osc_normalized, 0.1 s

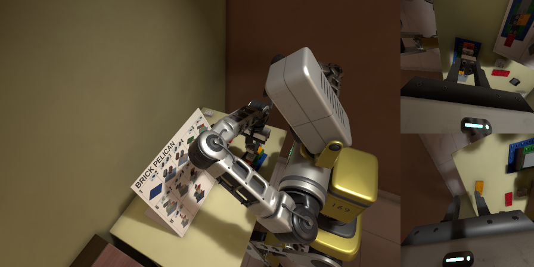R 260 -341 172, 0 0 -100, 11 99 0, 34. L 259 -75 136, 0 1 -100, 99 -12 0, 30. Base. Camera 123 495 851, 38 -56 -73, -87 -49 -8

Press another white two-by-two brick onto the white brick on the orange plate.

[-0.017, -0.035, 0.000, 0.000, 0.000, 0.000, 0.38, 0.000, 0.000, 0.000, 0.000, 0.000, 0.000, 0.63, 0.000, 0.000, 0.000]
